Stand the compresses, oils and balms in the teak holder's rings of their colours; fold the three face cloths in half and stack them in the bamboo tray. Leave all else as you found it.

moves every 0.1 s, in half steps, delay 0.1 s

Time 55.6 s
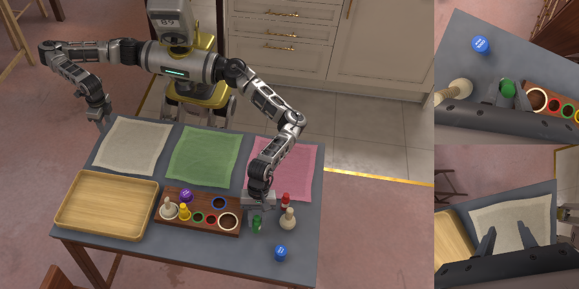C551 R383802518500600500522500598046e332752570 L522807414498594466400500505029e557774493

L430476519500508500500
L419490521500508500497e473498479
L413496524500510500497e470500479
L411498525500510500497e465502477
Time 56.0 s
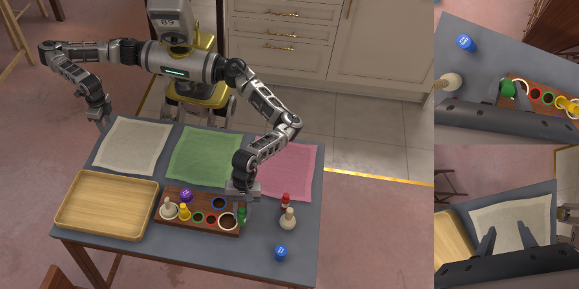C551 R383801518500600500522500598046e332751570 L507802418497594466401500510029e552774489

L411498525501510501497
L413498524501510501497
L414504522500510500497
L421512521500508500497
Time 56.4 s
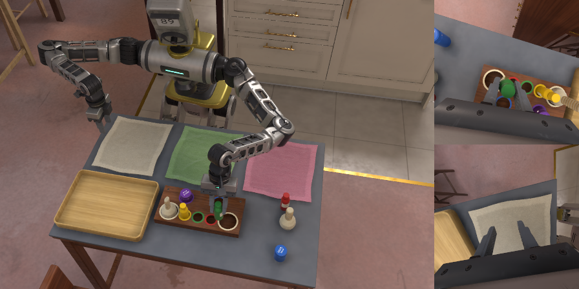C551 R383802518500600500522500598046e332751570 L488802423494594466402500518029e543776484

L437522515500506500497
L456530511500502500497
L470528506500500500497
L481520504501500501497
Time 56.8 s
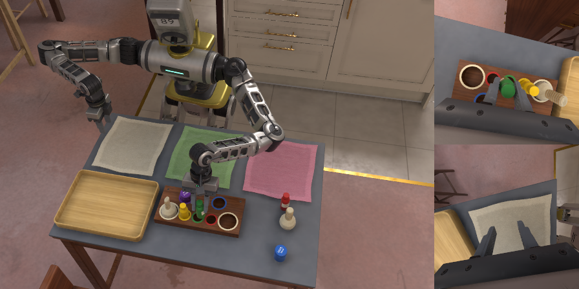C551 R383802518500600500522500598046e332751570 L475807426493594467402500521029e536779481

L493510501500500500497
L500502500500500500497
L500500500500500500497
hold
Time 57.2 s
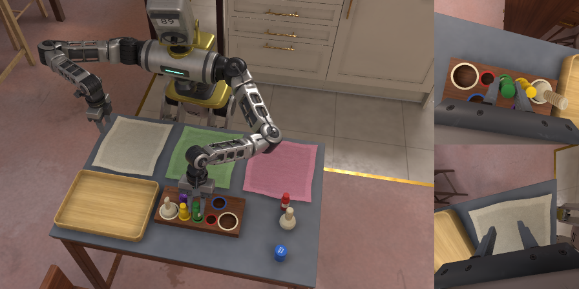C551 R383802518500600500522500598046e332751570 L474809427493594467402500521029e536779481

L501502501
L501504501
L501508501499502501500
L501510501
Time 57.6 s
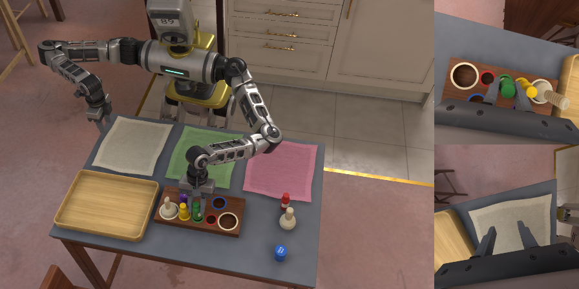C551 R383802518500600500522500598046e332751570 L474810427493594466402500522029e536780482

L501510501500500500497
L500510500500500500497
L500512500500500500497
L500512500500500500497
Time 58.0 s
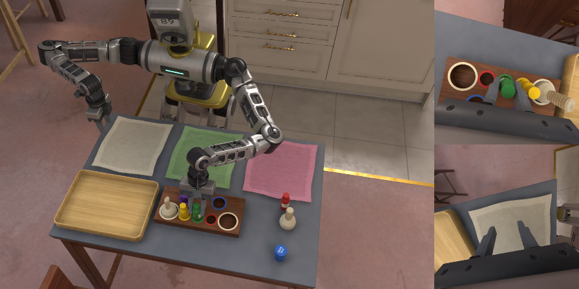C551 R383802518500600500522500598046e332751570 L474812427492594466402500522029e537781482

L500510500500500500497
L500510500500500500497
L500510500500500500497
L500510500500500500497
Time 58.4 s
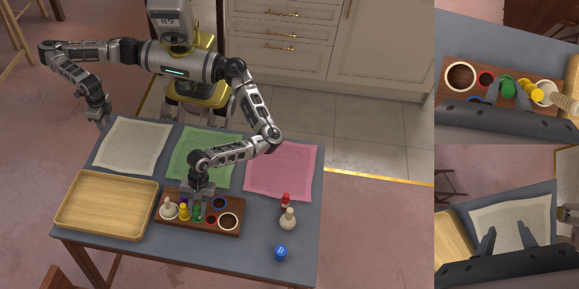C551 R383802518500600500522500598046e332751570 L474815427492594466402500522029e537782483

L500500500
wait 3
L500500500500500500497
L500500500500500500497
L500500500500500500508
hold
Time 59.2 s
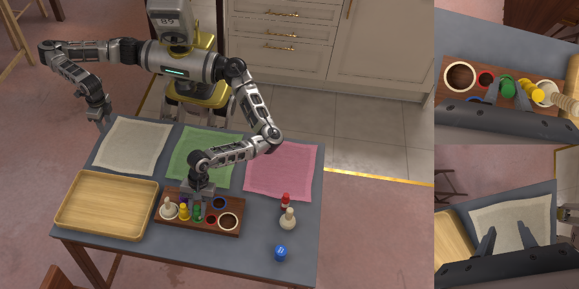C551 R383802518500600500522500598046e332751570 L474815427492594466402500522029e537782483

hold
hold
L501488501
L501472504
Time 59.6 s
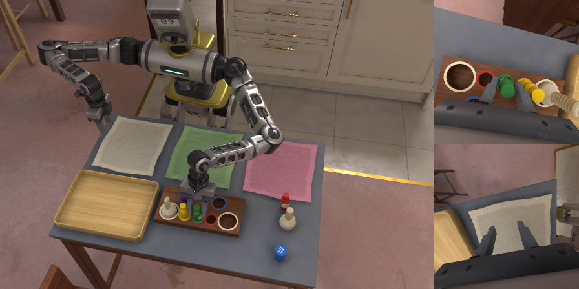C551 R383802518500600500522500598046e332751570 L474813427492594466402500522037e537782483

L502452509
L507442510500498500500
L524444514500496500500
L543454520501496499500
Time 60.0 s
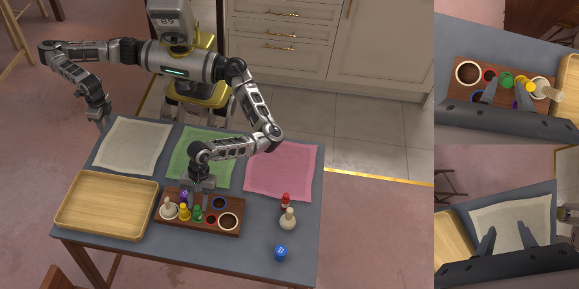C551 R383802518500600500522500598046e332751570 L476803429493594466402500520037e538778482

L567470525501494499500
L584486526500490500500
L592496526500490500500
L592498526500490500500
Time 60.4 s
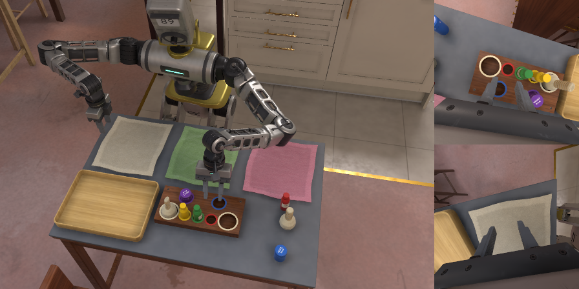C551 R383802518500600500522500598046e332751570 L493799435495594466401500514037e552776489

L591498528500490500500
L591496528500490500500
L594496528501490499500
L592498526501490499500
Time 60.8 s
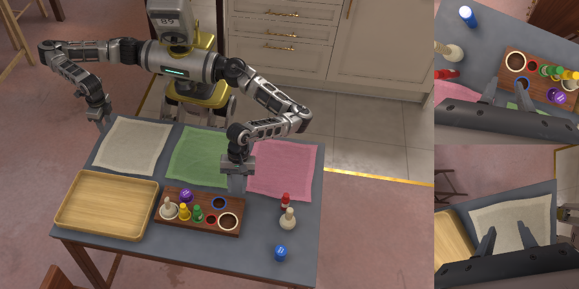C551 R383802518500600500522500598046e332751570 L516798442498594465400500506037e567772502

L593500523500490500500
L593502521501490501500
L592510511501490501500
L589518499500490500500
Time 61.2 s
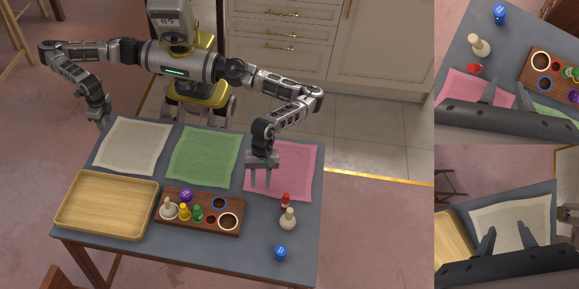C551 R383802518500600500522500598046e332751570 L533799445500594466400500500037e578763518

L581522493501492499500
L570520493501494499500
L551516493499494499500
L534510496
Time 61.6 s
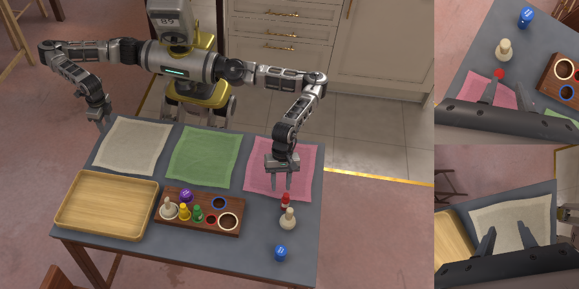C551 R383802518500600500522500598046e332751570 L548803444502594466400500494037e580758526

L517506498500498500500
hold
hold
hold
L500502497500500500511
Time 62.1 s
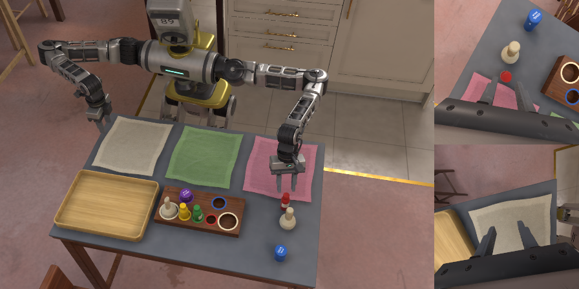C551 R383802518500600500522500598046e332751570 L550804443502594466400500493037e581757527

L500506497
L500510497
L500512497
L500512497
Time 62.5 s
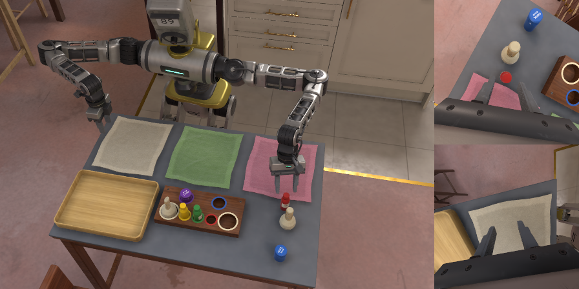C551 R383802518500600500522500598046e332751570 L550805443502594466400500493048e580758526

L500510497
L500510497
L500512497
L500512497
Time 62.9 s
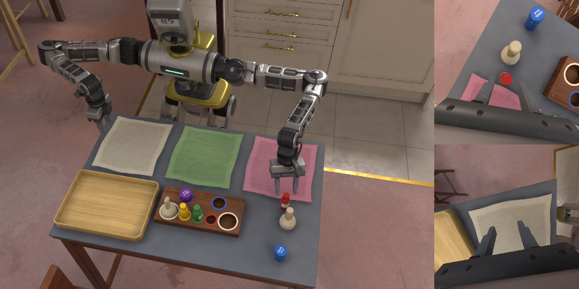C551 R383802518500600500522500598046e332751570 L551807442502594466400500493048e580758526

L500510497
L499510496
L500512494
L502512496
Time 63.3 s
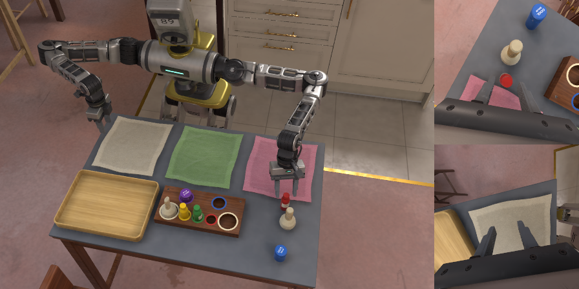C551 R383802518500600500522500598046e332751570 L550810441502594466400500493048e580759525

L500510497
L500510497
L500510497
L500510497
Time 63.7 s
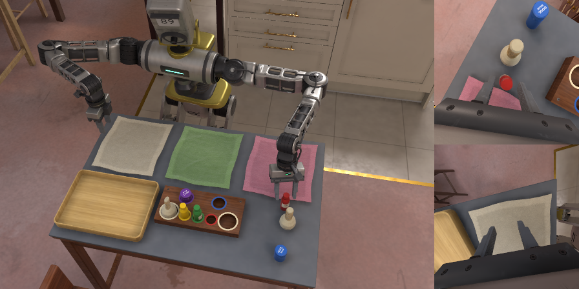C551 R383802518500600500522500598046e332751570 L551812441502594466400500493048e580759525

L500512497
L502512496
L500512497
L500510497
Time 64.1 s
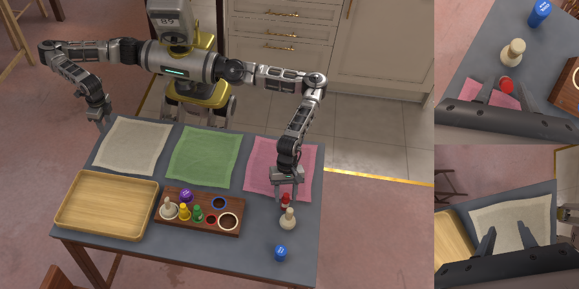C551 R383802518500600500522500598046e332751570 L551815440502594466400500493048e580760524

L500510497
L500510497
L500508497
hold
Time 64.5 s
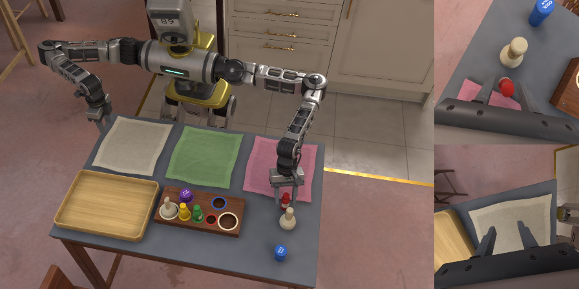C551 R383802518500600500522500598046e332751570 L551817439502594466400500493048e580760523

hold
L500500500500500500497
L500500500500500500497
L500500500500500500497
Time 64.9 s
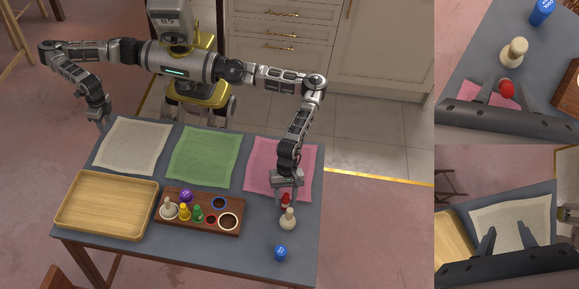C551 R383802518500600500522500598046e332751570 L551817439502594466400500493045e580760523

hold
L500500500500500500497
hold
L500500500500500500497
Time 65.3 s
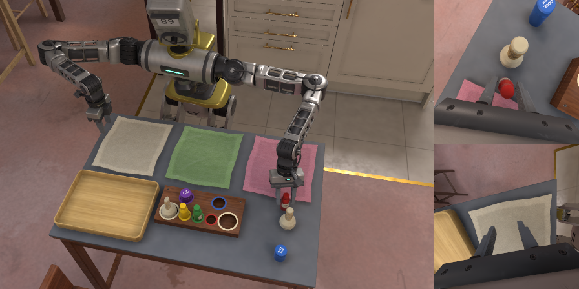C551 R383802518500600500522500598046e332751570 L551817439502594466400500493038e580760523

hold
L500500500500500500497
hold
L500500500500500500497
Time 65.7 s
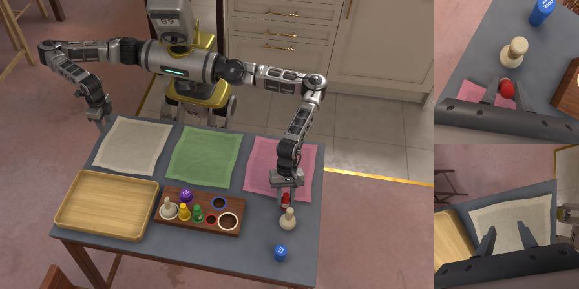C551 R383802518500600500522500598046e332751570 L551817439502594466400500493032e580760523

hold
L500500500500500500497
hold
L500500500500500500497
L500500500500500500497
L500500500500500500497
L500500500500500500497
L500500500500500500497
L500498500500500500497
L500490500500500500497
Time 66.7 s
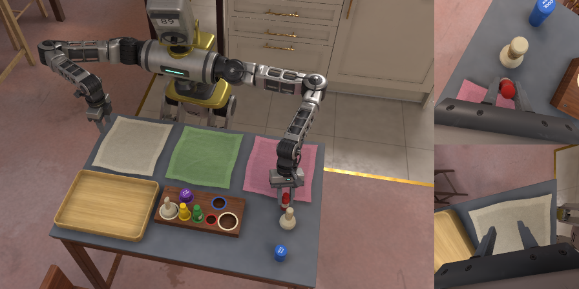C551 R383802518500600500522500598046e332751570 L551817439502594466400500493029e580760523

L497478500500500500497
L494460500500502500497
L490446501500502500497
L473446498500502500497
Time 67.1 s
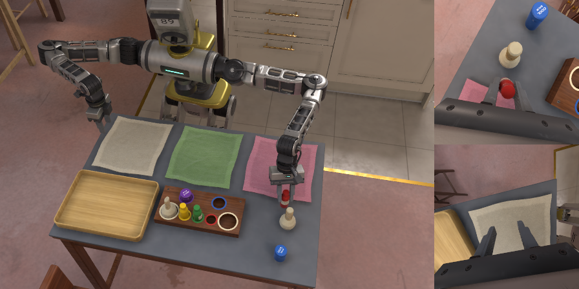C551 R383802518500600500522500598046e332751570 L550809439502594466400500494029e579760523

L454454491500506500497
L434470485500510500497
L419484480500512500497e472536444
L410494477500512500497e463534436
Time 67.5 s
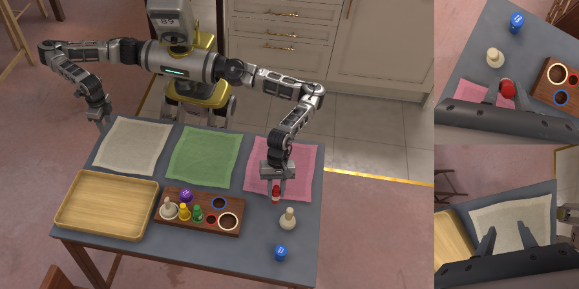C551 R383802518500600500522500598046e332751570 L536802436500594466400500501029e575766514

L406498475500512500497e457532436
L406498475500514500497
L407498477500514500497
L407498477500512500497
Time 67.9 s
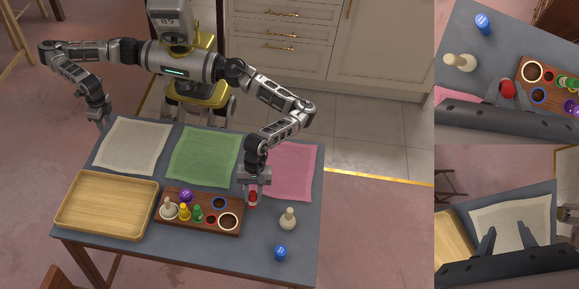C551 R383802518500600500522500598046e332751570 L516802431497594466401500511029e565773500

L407498477500512500497
L409502478500514500497
L410506480499514501497
L423516484499510501497
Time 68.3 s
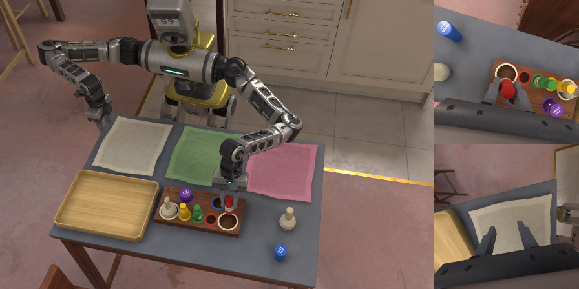C551 R383802518500600500522500598046e332751570 L494803426493594467402500521029e551777489

L438528489500504500497
L458530493500500500497
L472526496500500500497
L485516498499500501497
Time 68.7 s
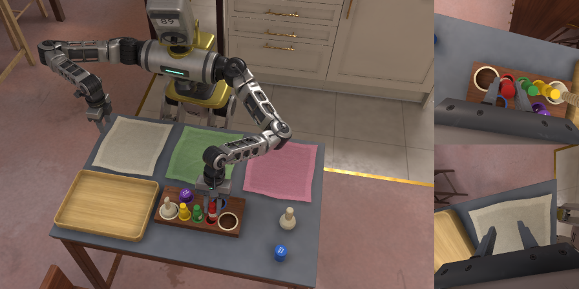C551 R383802518500600500522500598046e332751570 L486808424493594467402500522029e544780485

L494506500499500501497
L500500500500500500497
L500498500500500500497
L500498500500500500497
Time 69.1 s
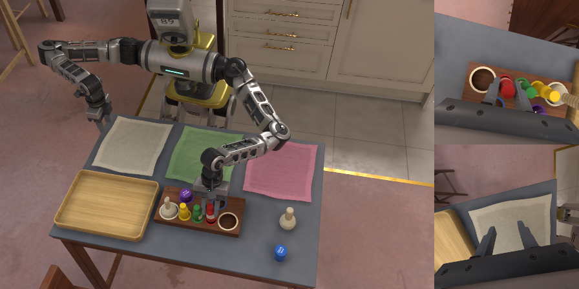C551 R383802518500600500522500598046e332751570 L485809424493594467402500522029e543780485

L501498501500500500497
L501500501500500500497
L500504500500500500497
L500510500500500500497
L500512500500500500497
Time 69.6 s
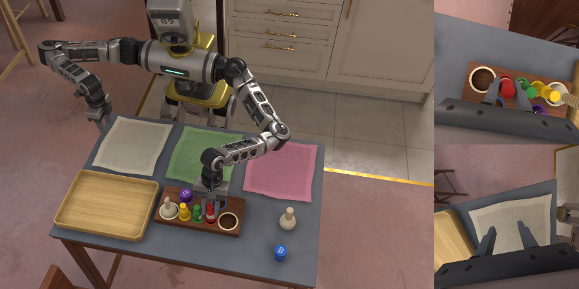C551 R383802518500600500522500598046e332751570 L485810424493594467402500522029e543780485

L500510500500500500497
L500510500500500500497
L500510500500500500497
L500510500500500500497
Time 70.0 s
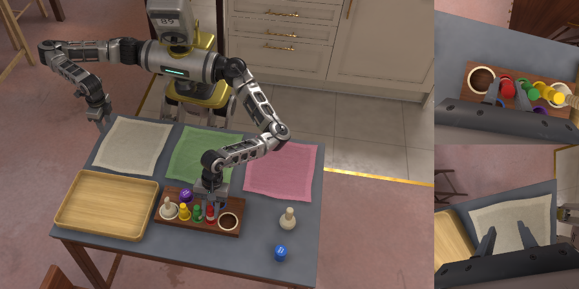C551 R383802518500600500522500598046e332751570 L485812424493594467402500522029e544781486

L500510500500500500497
L500512500500500500497e504498502
L500512500499500499497
L500508500500500500497
